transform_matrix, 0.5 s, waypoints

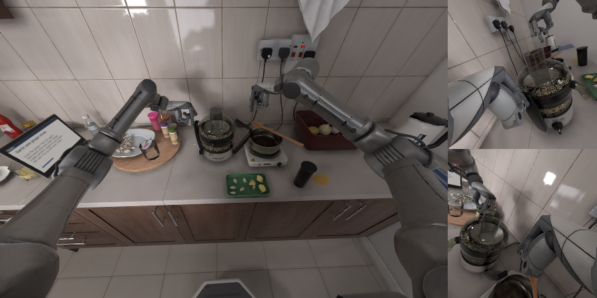R 730 -160 278, 9 26 -96, 84 50 21, 0, tips 22 48 87, 19 51 134, 6 47 80, -11 44 71. L 776 114 185, -10 -41 -91, -46 83 -32, 0, tips 22 -47 87, 20 -43 131, 7 -47 80, -11 -44 72. Base. Head -3 43. Camera 141 -5 599, 73 -4 -68, -5 -100 0
right matrix: -0.534 0.841 0.087 0.730 0.827 0.499 0.258 -0.160 0.174 0.210 -0.962 0.278; gripper: 0.000; thumb: 0.022 0.048 0.087; index: 0.019 0.051 0.134; middle: 0.006 0.047 0.080; ring: -0.011 0.044 0.071
left matrix: -0.881 -0.463 -0.098 0.776 -0.389 0.826 -0.407 0.114 0.269 -0.320 -0.908 0.185; gripper: 0.000; thumb: 0.022 -0.047 0.087; index: 0.020 -0.043 0.131; middle: 0.007 -0.047 0.080; ring: -0.011 -0.044 0.072
base: 0.000 0.000 0.000
head: -0.051 0.749

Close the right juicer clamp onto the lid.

right matrix: -0.607 0.789 0.100 0.708 0.752 0.529 0.393 -0.191 0.257 0.313 -0.914 0.170; thumb: 0.023 0.048 0.087; index: 0.018 0.051 0.134; middle: 0.006 0.046 0.081; ring: -0.011 0.044 0.072
left matrix: -0.881 -0.463 -0.098 0.776 -0.389 0.826 -0.408 0.114 0.270 -0.321 -0.908 0.185; thumb: 0.022 -0.047 0.086; index: 0.020 -0.045 0.131; middle: 0.007 -0.046 0.081; ring: -0.010 -0.043 0.072
